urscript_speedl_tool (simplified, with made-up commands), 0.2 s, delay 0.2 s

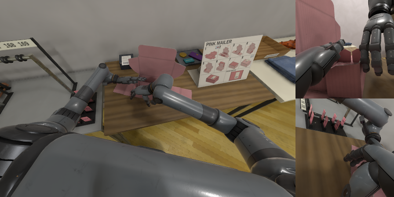R -46 525 314, -11 99 -7, -88 -6 47, 96, tips 17 -13 122, 29 106 123, 6 107 125, -18 107 121. L -91 553 417, 59 67 -45, -81 48 -35, 28, tips 58 -103 74, 33 -143 97, 6 -153 101, -22 -145 97. Base. Head 12 58. Camera 1371, 0 85 53, 100 0 0

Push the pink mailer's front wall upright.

right: speedl(in_tool([0.000, 0.000, 0.000, 0.00, 0.00, 0.00]), a=5)
right: rq_move(0)
right: set_thumb([0.000, 0.000, 0.000])
right: set_index([0.000, 0.000, 0.000])
right: set_middle([0.000, 0.000, 0.000])
right: set_ring([0.000, 0.000, 0.000])
left: speedl(in_tool([-0.042, 0.004, 0.012, -0.04, -0.50, 0.30]), a=5)
left: rq_move(181)
left: set_thumb([0.000, 0.000, 0.000])
left: set_index([0.000, 0.000, 0.000])
left: set_middle([0.000, 0.000, 0.000])
left: set_ring([-0.005, -0.010, -0.010])
set_base([0.000, 0.000, 0.00])
set_head([0.00, 0.00])
